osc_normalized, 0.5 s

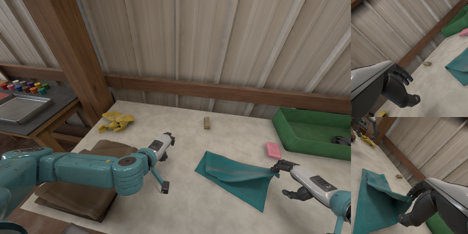R 433 -246 123, 30 17 -94, 81 47 35, 50, tips 15 14 124, 21 80 125, 4 79 126. L 427 148 132, 43 -3 -90, -90 7 -43, 40, tips 15 -20 125, 21 -75 126, 4 -74 125. Base. Head 18 42. Camera 144 26 580, 71 23 -67, 31 -95 0

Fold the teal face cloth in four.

[0.026, 0.015, 0.010, 0.000, 0.000, 0.000, 0.25, 0.002, 0.041, -0.004, 0.003, -0.021, 0.006, -0.007, -0.074, -0.005, 0.000, 0.000, 0.000, 0.000, 0.000, 0.000, 0.17, 0.000, 0.000, 0.000, 0.000, 0.000, 0.000, 0.000, 0.000, 0.000, 0.000, 0.000, 0.000, 0.000, 0.000]
